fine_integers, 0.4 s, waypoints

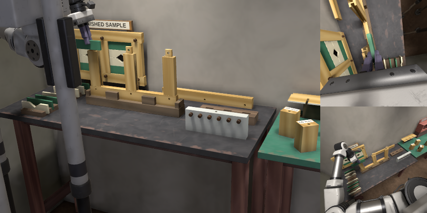R 672 182 285, 1 -24 -97, -100 -1 -1, 8. Base. Camera -643 -821 630, 82 43 -37, 45 -89 -4
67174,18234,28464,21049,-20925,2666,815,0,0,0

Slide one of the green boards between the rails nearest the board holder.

69581,10099,31311,21026,-20911,2708,47,-10,-5,0
